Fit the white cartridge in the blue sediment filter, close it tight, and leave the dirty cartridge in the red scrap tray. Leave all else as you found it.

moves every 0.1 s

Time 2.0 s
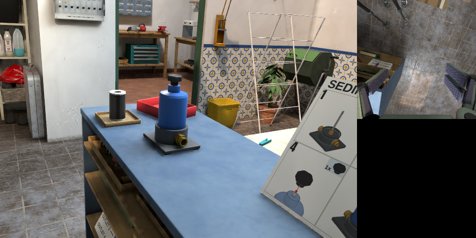C518 R327539544500600500430500572120e267517488

hold
B504497500
B514491500
B527482500
B539474500
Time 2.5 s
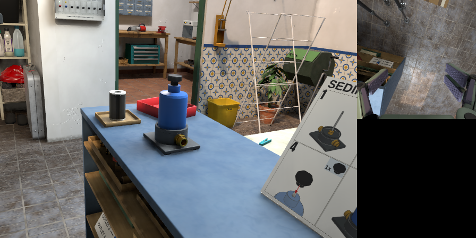C518 R335539545500600500430500572120e274517489

B545469500
B547469500
B543472500
B533478500
B521486500
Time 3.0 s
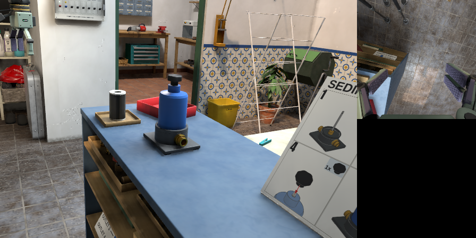C518 R361539550500600500430500572120e301517494

hold
hold
hold
hold
hold
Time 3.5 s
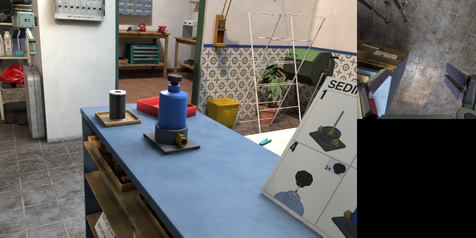C518 R362539550500600500430500572120e302517495

hold
R511500498500503500460e505491500
R525500496500507500460e511483502
R540499493500511500460
R549499491500514500460
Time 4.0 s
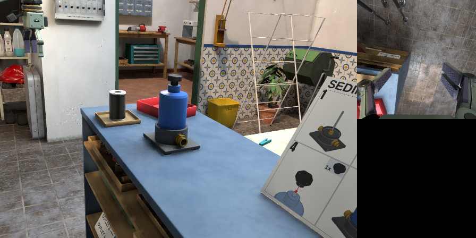C518 R375539549500600500440500580106e307513497

R553499488500515500460
R553498486500515500460
R554497484500516499500e533501527
R554497482500517499500e535502526
R551497481500516499500e536498521
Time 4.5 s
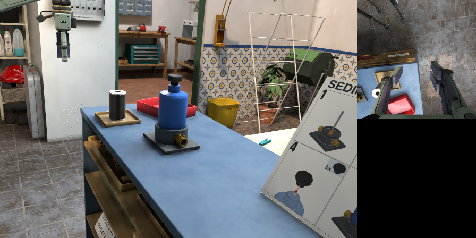C518 R403538541500600500466500594062e324512511

R550497479500516500500e537494517
R551496477500516500500e539493515
R551496475500517499500e541493513
R550496474500517499500e541493511
R547495473500516499500e542493508
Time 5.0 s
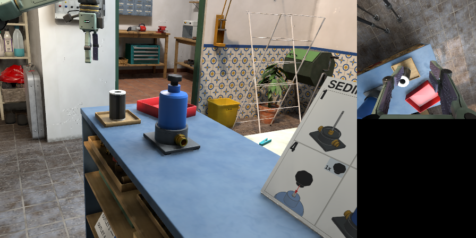C518 R431535529500600500496500600061e345508519

R548495471500516499500e544493506
R546495471500516500500e544494503
R545494469500516500500e545494501
R544494467500516499500e545495498
R544494466500516499500e545495495
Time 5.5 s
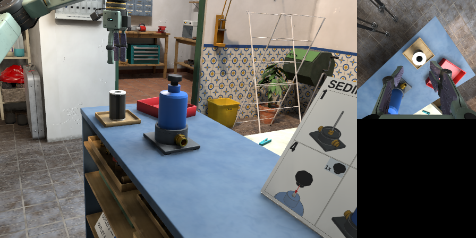C518 R456532513500600500525500597061e370504521

R543493466500516499500e546495492
R542493465500516499500e546494489
R541493463500516499500e546496487
R540493463500516499500e546497484
R540493462500516499500e546497480
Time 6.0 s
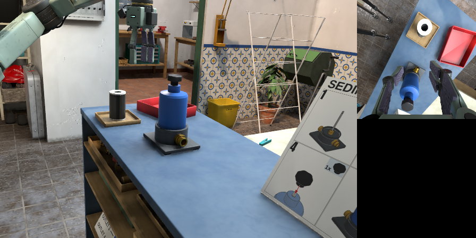C518 R478529494500600500553500585061e395502516

R540493461500516499500e545497476
R540492461500516499500e545498473
R540492462500516499500e544499470
R537493464500515499500e541500468
R530495471500512499500e531500472
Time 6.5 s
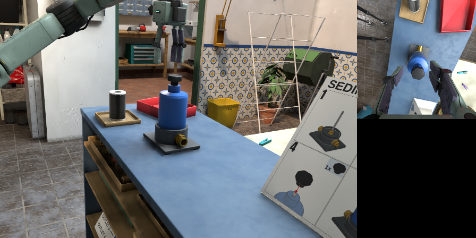C518 R499525475499600500575501566061e419501501

R520497481500508499500
R510498491
hold
hold
hold
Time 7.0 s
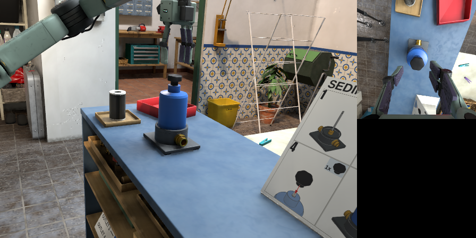C518 R503524471500600500578500563061e425501496

R500500500500519500500
R500500500500539500500e504505501
R501500500500547500500
R500500500500547500500e503504501
R500500500500547500500e501502500
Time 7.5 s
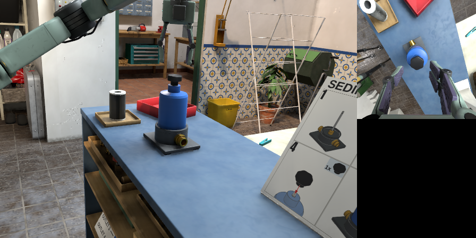C518 R503524471500600500600500497061e427504496

R500501501501547500500e500500500
R500500500500547500500e500500500
R500500500500548500500e500500500
R500500500500546500500e500500500
R500500500500543500500e500500500
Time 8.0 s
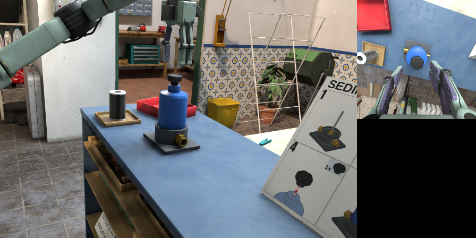C518 R503524471500600500569500428061e427504496

R500500500500528500500
R500500500500510500500
hold
R500500500
R500502500
R501509500
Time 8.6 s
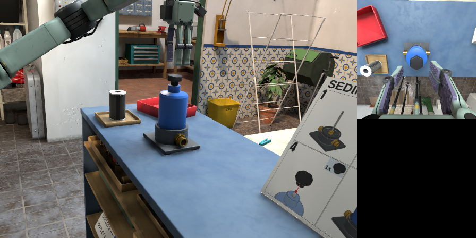C518 R503524471500600500549500413061e427504496

R501516501
R501523501e498509510
R501526500e496510511
R501523500
R500516500500500500467
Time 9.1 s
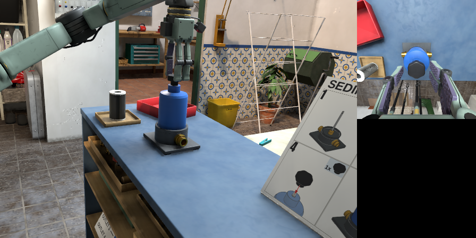C518 R504535472500600500549500413062e426509501

R500509500
R500503500
hold
hold
R500500500
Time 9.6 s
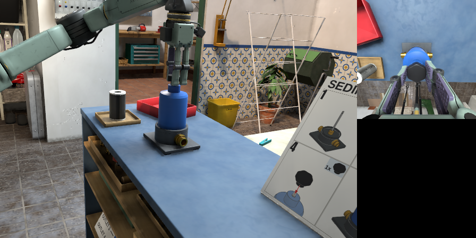C518 R504538472500600500549500413040e426510502

hold
hold
hold
R500500500500478500500e497494499
R500500500500456500500
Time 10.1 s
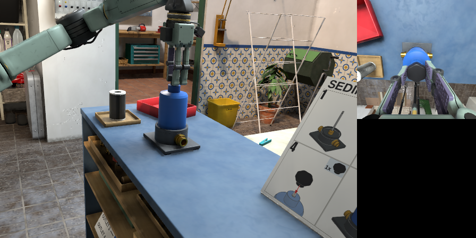C518 R504538472500600500559500419039e425509502

R500500500500447499500e495491499
R500500500500445499500
R500500500500446500500e494488497
R500500500500447500500
R500500500500447500500e499499500
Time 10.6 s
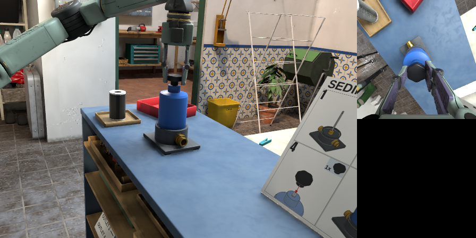C518 R504538472500600500600500506039e423504500

R500500500500447500500
R500500500500446499500e501502501
R501500500500446500500
R501500500500445500500
R501500500500445500500e500500500
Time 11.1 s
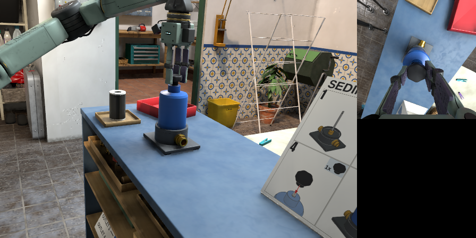C518 R504538472500600500550500586039e423505500

R501500500500445500500
R501500500500447500500e500500500
R501500500500446500500e500501500
R501500500500445500500
R500500500500446500500e501502501
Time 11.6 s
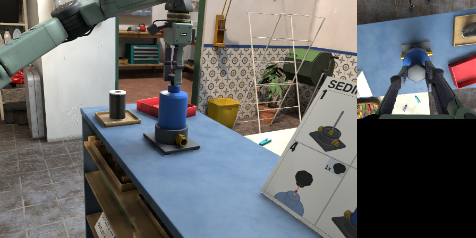C518 R504538471500600500454500589039e423504500

R500500500500447500500
R500500500500447500500e500500500
R500500500500445500500
R500500500500446500500
R500500500500445500500e502502501
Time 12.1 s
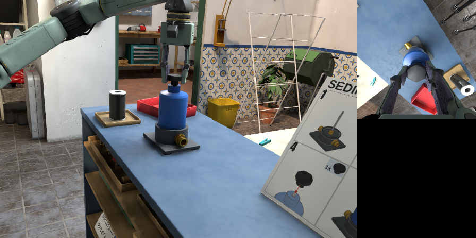C518 R504538471500600500402500520039e422504500

R500500500500447500500
R500500500500451500500
R500500500500468500500
R500500500500487500500
hold
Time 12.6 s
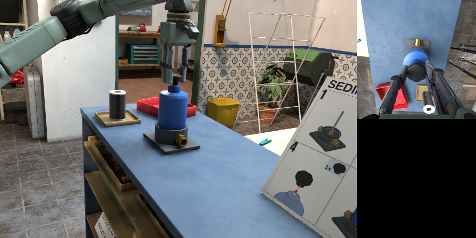C518 R504538471500600500416500445039e422503500

hold
R500500500500501500513
hold
hold
hold
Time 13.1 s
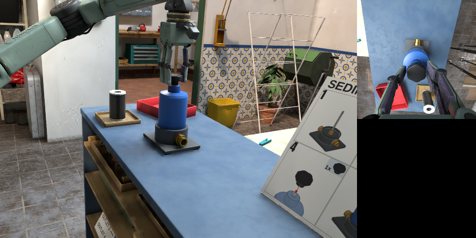C518 R504538471500600500416500445052e422503500

R500500500500503500500
R500500500500522500500
R500500500500542500500e504508502
R500500500500552500500
R500500500500553500500e506509502
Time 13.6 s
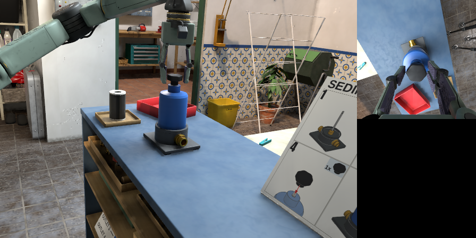C518 R504537472501600500400501494052e424507501

R500500500500553500500
R500501500501555500500
R500501500501555500500e505509501
R500500500500553500500
R500499500500554501500e504507500
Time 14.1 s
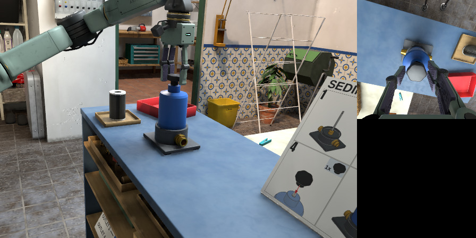C518 R504537472501600500440500580052e426512502

R500500500500555501500
R500500500500554500500
R500501500500555500500e503507501
R500501500500553500500e497495500
R500500500500554500500e497494499
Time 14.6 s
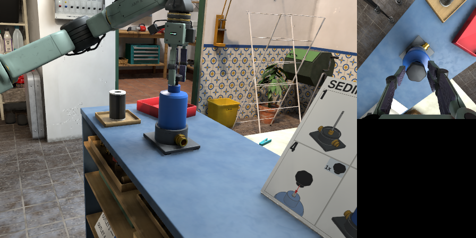C518 R504538471500600500536500593052e428514503

R500499500500554500500
R500500500500555500500e502504500
R500500500500554500500e496497501
R499499500500554499500
R500500500500553499500e501503501
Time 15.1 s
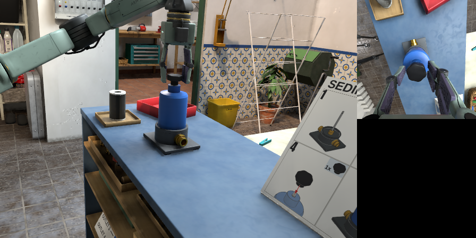C518 R503537471500600500598500519052e428515503

R501501500501554500500e499498499
R500500500501554500500e498495499
R500499500500554500500
R500500501500554500500e502505501
R500501500500554500500e498496500
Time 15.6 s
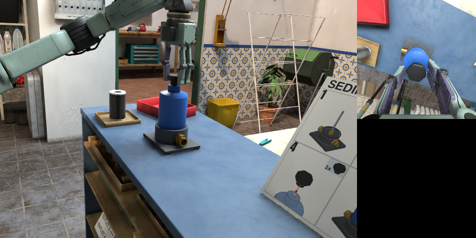C518 R504538472500600500569500428052e428515503

R500500500500554500500e497495500
R500499500500551500477
R500501500500533500500
R500501500500515500500
hold
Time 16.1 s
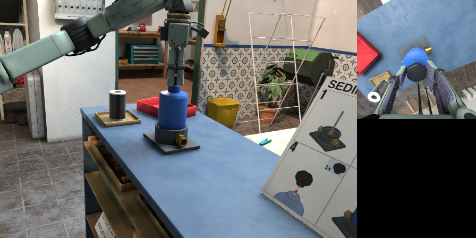C518 R504538472500600500505500400041e428516503

R500499500500496500500e498497500
R500499500500476500500e497493499
R500499500500456500500
R500499500500447500500e496491499
R500499500500446500500
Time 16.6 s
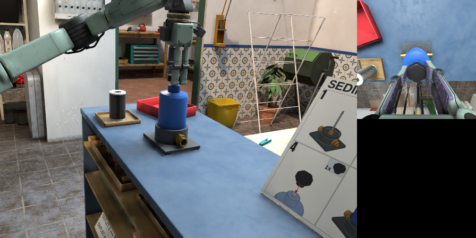C518 R504538472500600500555500416039e427513502

R500499500500445500500e495490498
R500499500500444500500
R500499500500445500500e495489498
R500499500500445500500
R500499500500445500500e495488497
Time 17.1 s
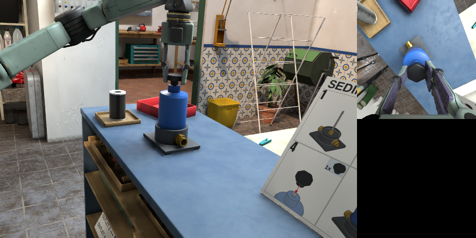C518 R504538472500600500600500503039e424508502

R500499500500446500500
R500499500500446500500
R500499500500445500500
R500499500500444500500
R500499500500445500500e501501499
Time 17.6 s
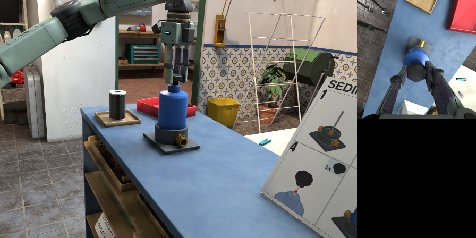C518 R504538472500600500551500586039e422504500

R500499500500445500500
R500499500500446500500e501500500
R500499500500446500500e502502501
R500499500500446500500
R500499500500444500500e500500499
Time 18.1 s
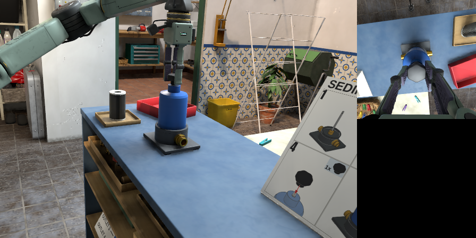C518 R504537471500600500454500589039e423505501

R500499500500445500500
R500499500500446500500e500499499
R500499500500446500500e502503501
R500499500500445500500
R500499500500446500500e500499500
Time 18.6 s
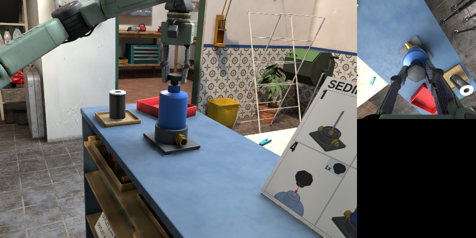C518 R504537471500600500400500509039e423505501

R500499500500445500500
R500499500500449500500
R500499500500467500500
R500499500500488500500
hold
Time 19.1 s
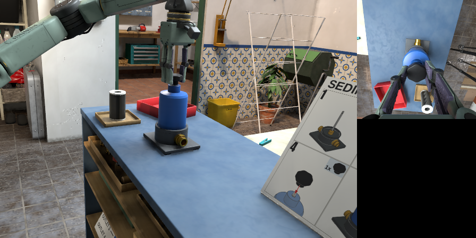C518 R504537472500600500418500442039e422503500

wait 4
R499498500
hold
hold
R499498500500500500513
hold
hold
R500500500
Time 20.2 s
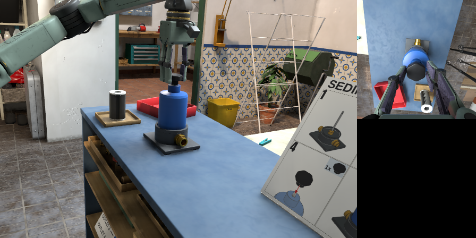C518 R503537472500600500418500442050e422503500

hold
hold
R500500500500512500500
R500500500500533500500
R500500500500548500500
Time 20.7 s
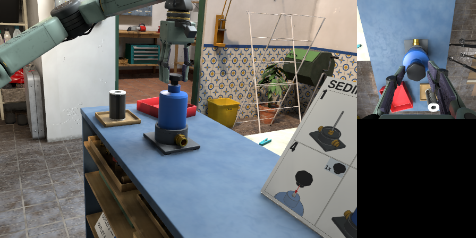C518 R503537472500600500408500461052e423505501

R500501499500554500500e504511503
R500500500500555500500
R500500500500553500500
R500500500500554500500e504509502
R500501500500554500500
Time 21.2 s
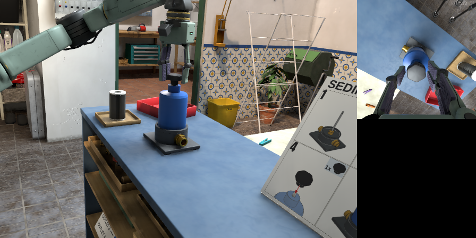C518 R503537471500600500417500556052e426511502

R500500500501555500500e504507500
R500500500500555500500
R500500500500554500500e505507500
R500500500500554500500
R500500500501554500500e499496499
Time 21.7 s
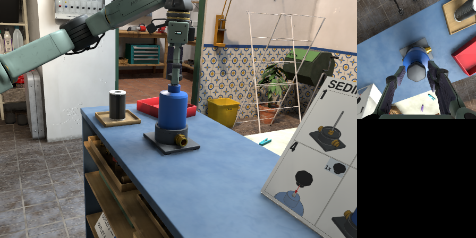C518 R503537472500600500503500600052e428515503

R500500500501555500500e498494499
R500499500500554500500
R500501500500555500500e501503501
R500501500500555500500e498496500
R500499500500555500500
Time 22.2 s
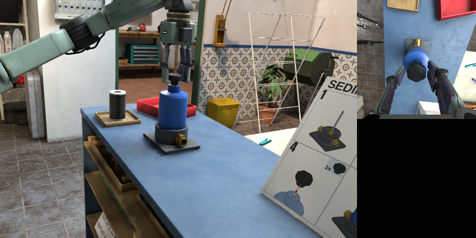C518 R503537471500600500587500550052e427514503

R500499500500553500500e503504500
R501501500500554500500e498497500
R500500500500554500500e496495500
R499499500500554500500
R500500500500554500500e502504500
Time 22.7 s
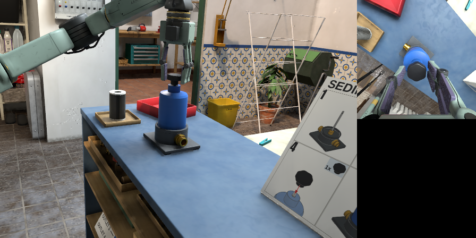C518 R503537471500600500589500454052e428514502

R501501500500554500500e499496499
R500500500500554500500e498496500
R500500500500554499500
R500500500500542500477
R500500500500522500500
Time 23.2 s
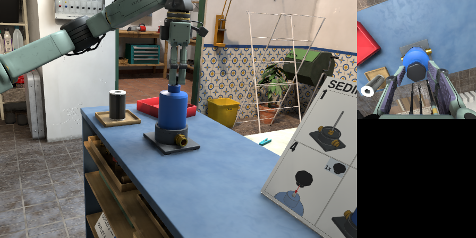C518 R504537471500600500515500401051e429515503

R500500500500508500500e499498500
hold
R500500500500487500500
R500500500500466500500
R500500500500451500500e496493499
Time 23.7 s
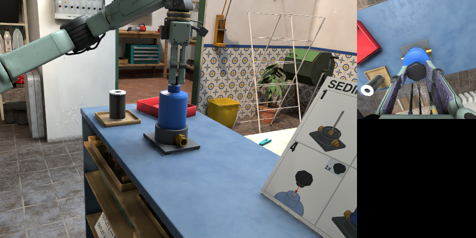C518 R504537472500600500522500402039e428515503

R500500500500446500500
R500500500500445500500e495490499
R500500500500445500500
R500500500500446500500e495490498
R500500500500446500500
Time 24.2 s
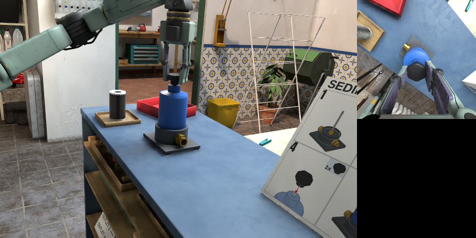C518 R504537471500600500594500465039e425510502

R500500500500446500500e495489498
R500500500500446500500
R500500500500445500500e494488497
R500500500500445500500
R500500500500446500500e499498499
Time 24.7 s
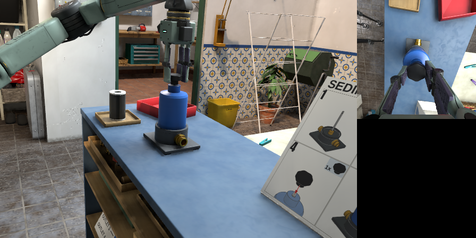C518 R504537471500600500574500568039e423504500

R500500500500445500500
R500500500500446500500
R499500500500445500500e500501501
R499500500500445500500
R499500500500446500500e501503501
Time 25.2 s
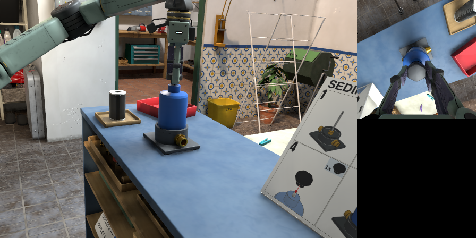C518 R504537471500600500491500600039e423504500

R499500500500445500500
R499500500500445500500
R499500500500445500500e500500501
R499500500500446500500
R499500500500447500500e501503501
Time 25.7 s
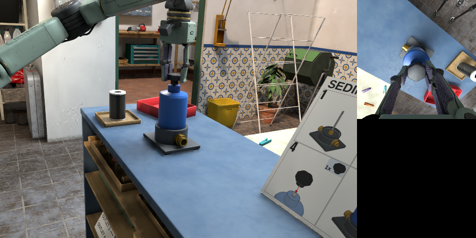C518 R504537472500600500411500546039e423504500

R499500500500445500500
R499500500500445500500
R499500500500445500500e500500501
R500500500500457500500
R500500500500478500500
